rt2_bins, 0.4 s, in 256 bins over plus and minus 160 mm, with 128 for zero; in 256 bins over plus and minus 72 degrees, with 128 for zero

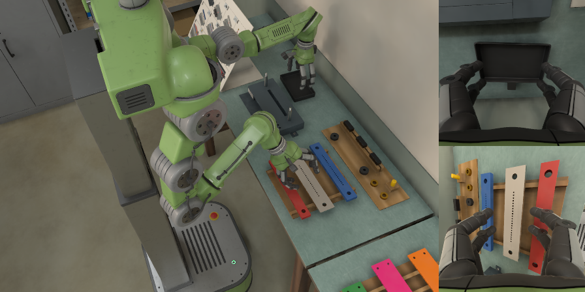R 382 -217 930, 46 -29 -84, -88 -8 -46, 62, tips 18 -39 146, 18 39 147, -18 39 147, -18 -39 147. L 600 213 908, -5 1 -100, 7 100 0, 99, tips 18 57 146, 18 -57 146, -18 -57 146, -18 57 146. Base. Camera -43 -822 1999, 16 60 -78, 93 -36 -8

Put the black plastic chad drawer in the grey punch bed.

0 128 128 128 128 128 128 129 128 128 128 128 128 128 128 128 128 128 128 128 132 128 106 128 132 128 56 128 128 128 128 128 128 128 128 128 128 128 128 128 128 128
